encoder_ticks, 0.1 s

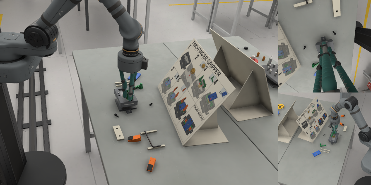R joints 6 4 33 109 -13 44 23, 571 -78 85, 0 -2 -100, -68 -74 1, 19. Torso joints 791. Base. Camera 571 -1046 777, 4 82 -57, 100 -1 6
2111,2088,2421,3284,1897,2552,2314,19,791,0,0,2048

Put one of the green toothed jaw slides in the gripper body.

2116,2086,2424,3285,1908,2548,2299,12,791,0,0,2048
